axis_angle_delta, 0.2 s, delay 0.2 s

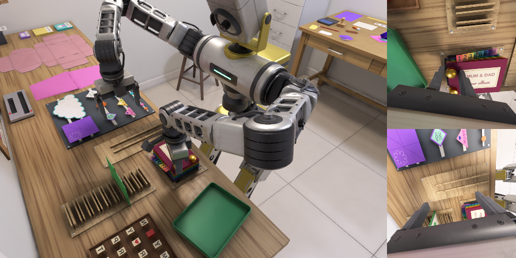R 377 -203 159, 0 0 -100, -100 7 0, 110. L 335 45 62, 0 0 -100, -38 -93 0, 35. Base. Camera 625 476 697, -47 -56 -68, -77 64 0

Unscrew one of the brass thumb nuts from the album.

right position: 0.0 0.0 0.0
left position: 0.0 0.0 0.0; rotation: 0.00 -0.02 -1.00 29.5; gripper: 1.7
base: 0.0 0.0 0.0
